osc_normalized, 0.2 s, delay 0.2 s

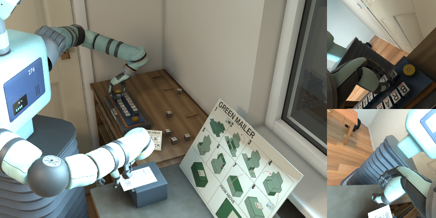R 361 -54 113, -3 -2 -100, -100 6 3, 30, tips 12 18 104, 21 61 106, 5 61 105. L 163 489 85, 0 -1 -100, 77 64 -1, 14, tips 13 -25 104, 19 -51 105, 6 -51 105. Base. Camera 769 -801 933, -24 80 -55, 96 29 0

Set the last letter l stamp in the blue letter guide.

[0.000, 0.000, 0.000, 0.000, 0.000, 0.000, 0.24, 0.000, 0.000, 0.000, 0.000, 0.000, 0.000, 0.000, 0.000, 0.000, 0.001, -0.002, 0.002, 0.000, 0.000, 0.000, 1.00, 0.000, 0.000, 0.000, 0.000, 0.000, 0.000, 0.000, 0.000, 0.000, 0.000, 0.000, 0.000]
